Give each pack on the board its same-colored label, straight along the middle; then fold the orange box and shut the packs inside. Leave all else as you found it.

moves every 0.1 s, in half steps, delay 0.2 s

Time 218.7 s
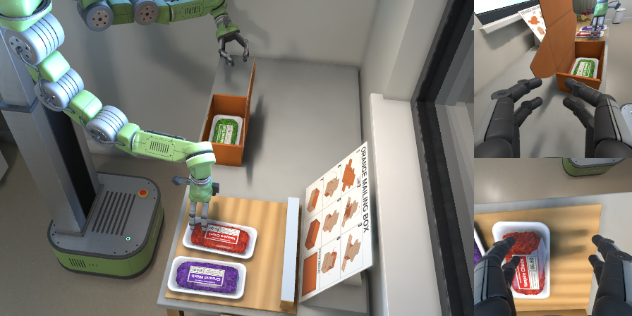C548 R471812473500600500519500598123t518431647i518570647m482570647r482433648e400755507 L502784627534542416406521472034t519525646i518475647m482475647r482525646e415739643

R431492468502506502500t500499500
R437492472502506502500
R460496482
R483498494
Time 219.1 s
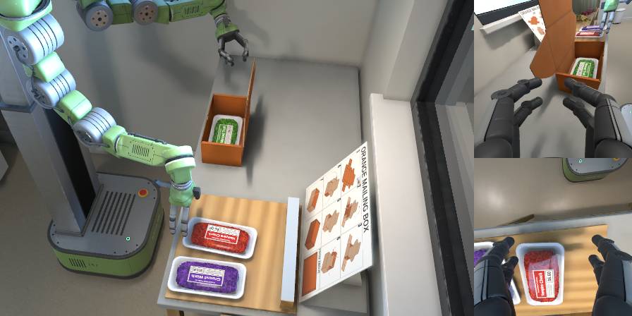C548 R457810467500600501524499597124t518430647i518570647m482570647r482430647e391757507 L502783627534542416406521472034t519525646i518475647m482475647r482525646e415739643

hold
R498500500500500500500
hold
R500502498
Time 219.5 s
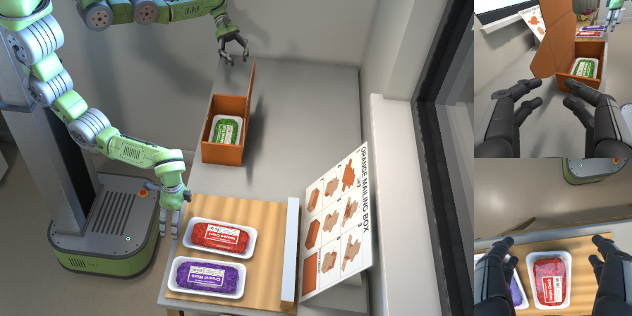C548 R454810465500600501525499597125t518430647i518570647m482570647r482430647e390757507 L502783627534542416406521472034t519525646i518475647m482475647r482525646e415739643

R502522496500498500500
R503544494
R505558491500498500500
R511554489
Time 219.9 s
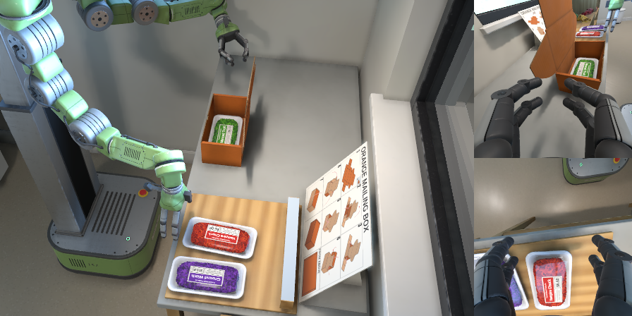C548 R454813465500600502524498597125t518430647i518570647m482570647r482430647e391758507 L502783627534542416406521472034t519525646i518475647m482475647r482525646e415739643

R525540488500498498500
R537524489
R547510490
R551504489
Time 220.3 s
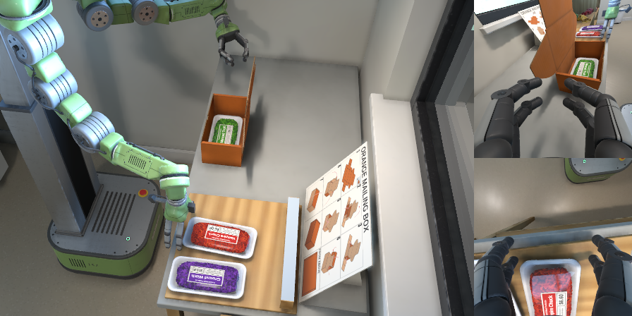C548 R458823462499600502523498597124t518430647i518570647m482570647r482430647e395759504 L502783627534542416406521472034t519525646i518475647m482475647r482525646e415739643

R553502489
R549500489t500501500
R530500493
R510500497
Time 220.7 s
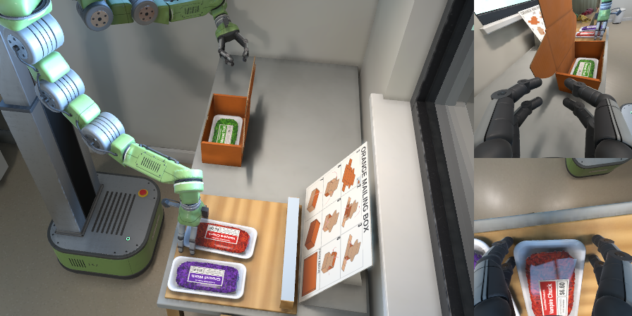C548 R469824460499600501523499597125t519429647i518570647m482570647r482429646e405754499 L502783627534542416406521472034t519525646i518475647m482475647r482525646e415740643

Rr500502501
R498500500
Rt500503500i500497500m500497500r500504500
Rt500509500i500492500m500492500r500509500
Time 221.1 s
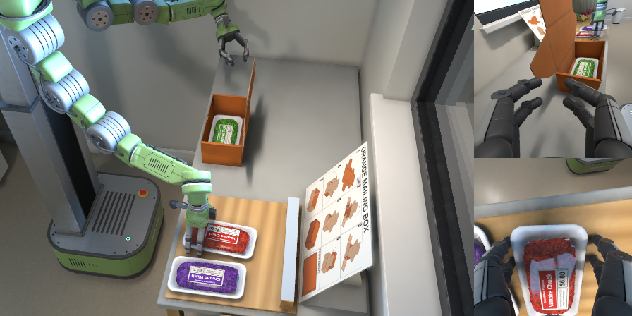C548 R471824459500600501523499597125t519430647i518570647m482570647r482429647e406753499 L502783627534542416406521472034t519525646i518475647m482475647r482525646e415739643

Rt500512500i500488500m500488500r500512500
Rt500511500i500489500m500489500r500513500
Rt500505501i500500499m500499500r500502501
Rt500505502i500488502m500488502r500513503
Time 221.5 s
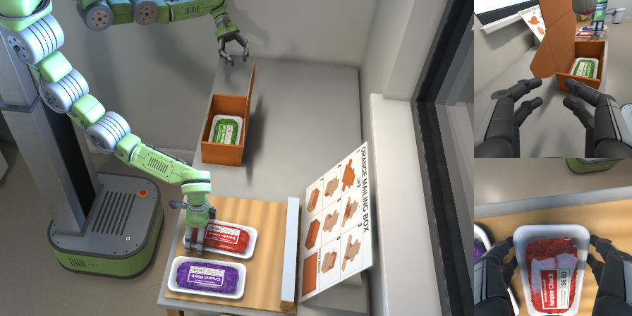C548 R471824459500600501523499597110t519437646i518562647m482561647r482436646e406753499 L502783627534542416406521472034t519525646i518475647m482475647r482525646e415739643

Rt500514503i500474502m500474502r500527503
R498502500t500521503i500463501m500464500r500537501
Rt500522503i500466501m500467500
Ri500468500
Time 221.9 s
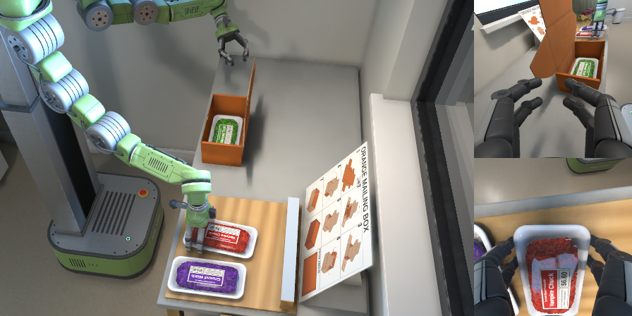C548 R471824459500600501523499597108t519436647i518560647m482559647r482436646e406753499 L502783627534542416406521472034t519525646i518475647m482475647r482525646e415739643

Rm500469500r500537501
Rt500523502
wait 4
R492476503
R486450505502502500500
R488432519500512500500
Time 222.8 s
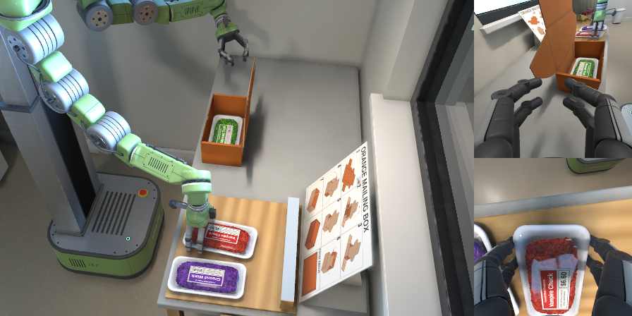C548 R471823460499600501523499597107t519437647i518559647m482558647r482437646e406753499 L502784627534542416406521472034t519525646i518475647m482475647r482525646e415740643

R492432541500524500500
R500442564500540500500
R505452580502550500500
R506458588502554500500
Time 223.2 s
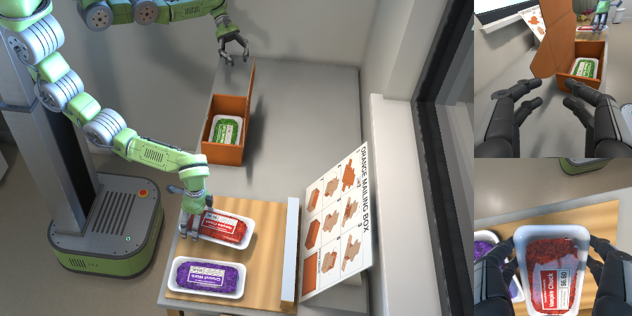C548 R470810467500600501538499592107t519437647i518559647m482558647r482437646e402752504 L502783627534542416406521472034t519525646i518475647m482475647r482525646e415739643

R508460588502556502500
R508460586502556502500e497490532
R508462586502556502500
R508462590500556500500
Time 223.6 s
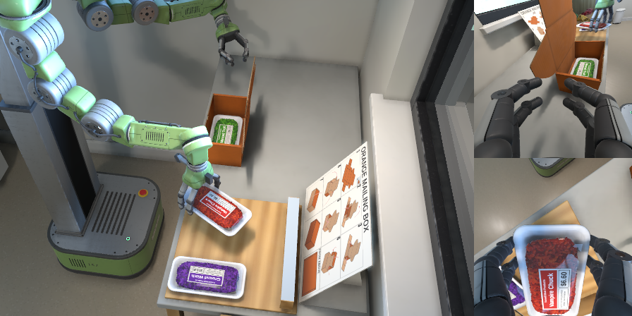C548 R472803485500600501570499571107t519437647i518559647m482558647r482437646e400751511 L502784627534542416406521472034t519525646i518475647m482475647r482525646e415740643

R509462594500554500500
R511466595502550500500
R515472597502544502500
R519480597502538502500
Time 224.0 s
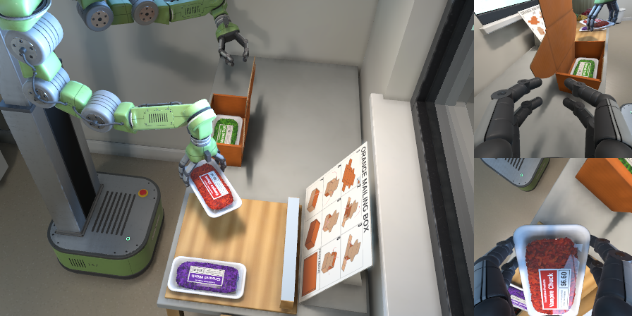C548 R474796503500600501592500540107t519437647i518559647m482558647r482437646e399747518 L502783627534542416406521472034t519525646i518475647m482475647r482525646e415740643

R523486596504534500500
R523490596504530500500
R523490598504528500500
R523490596502526500500e525486532
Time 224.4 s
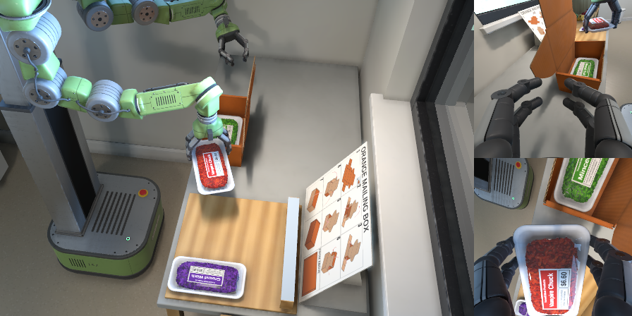C548 R479793524499600503599500515107t519437647i518559647m482558647r482437646e402742524 L502784627534542416406521472034t519525646i518475647m482475647r482525646e415740643

R523492596502526500500e527486534
R523492596502524500500e529484535
R523492594504524500500e530480537
R520492589502520500500e527482536
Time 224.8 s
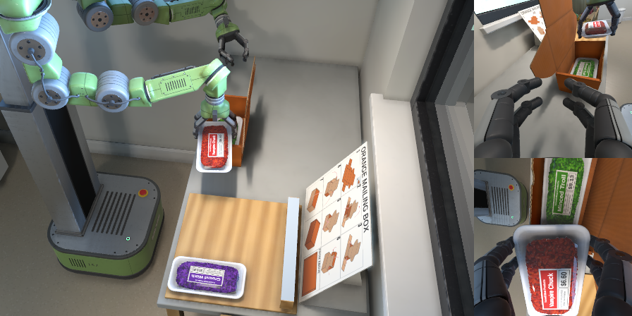C548 R484792544500600504600501497107t519437647i518559647m482558647r482437646e408739531 L502783627534542416406521472034t519525646i518475647m482475647r482525646e415740643

R518494583502514498500e527482536
R517494577502506498500e527486534 Le502498502
R515494571502502500500t500521502i500467500m500468500
R514494569
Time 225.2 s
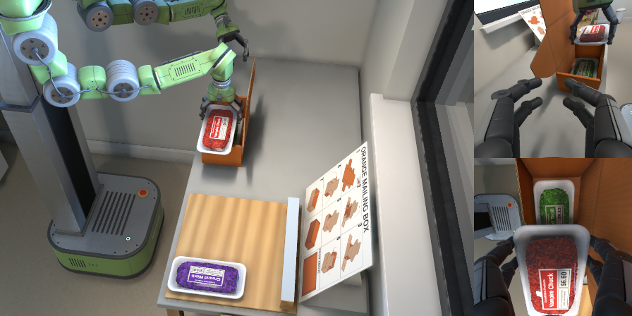C548 R489791562500600505599501486107t519437647i518559647m482558647r482437646e414735538 L502783627534542416406521472034t519525646i518475647m482475647r482525646e415740643

R514496569504500498500
R514498567506500497500
R513500559512500497500
R507508528530500495500
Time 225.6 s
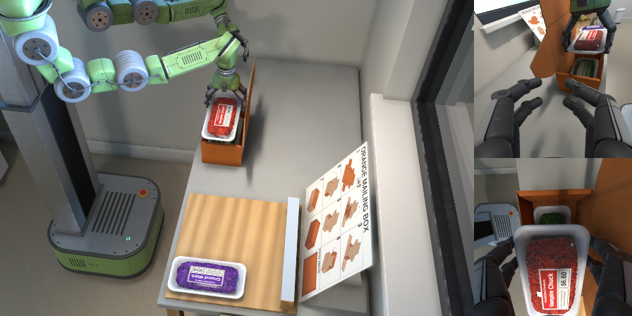C548 R492791576500600507599501485107t519437647i518559647m482558647r482437646e419731545 L502784627534542416406521472034t519525646i518475647m482475647r482525646e414740643

R497522492546500494500
R491530467553500491500
R493530463553500491500
R496518474536500495500
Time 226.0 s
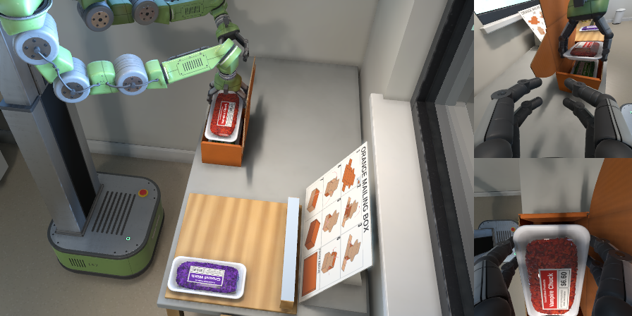C548 R493795579504594533599501486107t519437647i518559647m482558647r482437646e416738538 L502784627534542416406521472034t519525646i518475647m482475647r482525646e414740643

R497506490
hold
hold
R498498498t500516502i500475501m500476501r500528502
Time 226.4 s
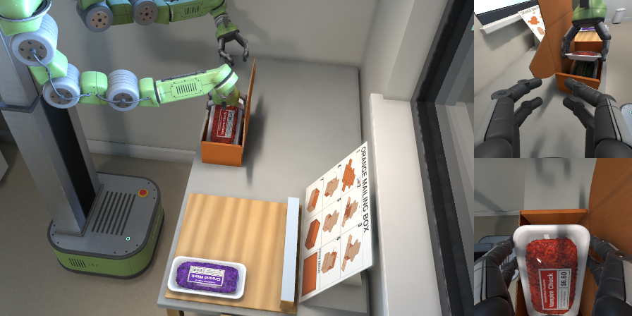C548 R493797576506588547599501486107t519437647i518559647m482558647r482437646e413742533 L502784627534542416406521472034t519525646i518475647m482475647r482525646e415739643

Rt500505501i500492501m500492501r500509502
Rt500499500i500501500m500501500r500499500
Rt500499500i500501500m500501500r500499500
Rt500499500i500501500m500501500r500499500
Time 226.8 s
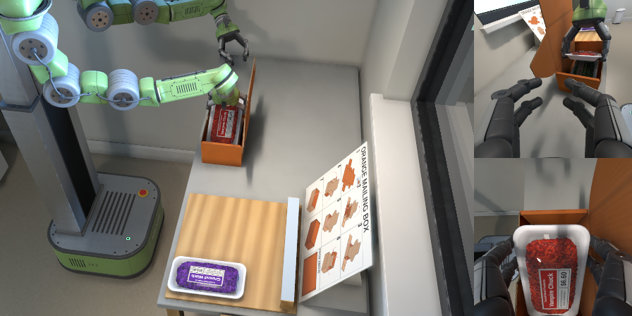C548 R493797576506588547599501486110t519435647i518560647m482560647r482435646e413742533 L502783627534542416406521472034t519525646i518475647m482475647r482525646e415740643

Rt500498500i500502500m500502500r500499500
Rt500495500i500507500m500507500r500496500
Rt500495500i500508500m500510500r500494500
Rt500498500m500511499r500496500
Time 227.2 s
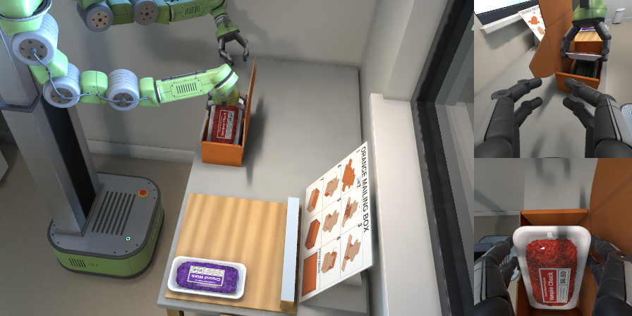C548 R493797576506588547599501486116t519432647i518564647m482563647r482432646e413742533 L502784627534542416406521472034t519525646i518475647m482475647r482525646e415739643

Rm500508499r500500501
Rm500506499
hold
Rr500501500
